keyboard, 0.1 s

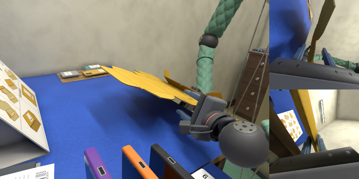R 201 297 702, -73 -64 -25, 56 -76 33, 21. L 159 245 472, -29 8 95, 27 -95 16, 55. Base. Camera 1145, 1 40 92, 100 -3 0

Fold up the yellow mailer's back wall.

R> x2 L> a5 f2 w16
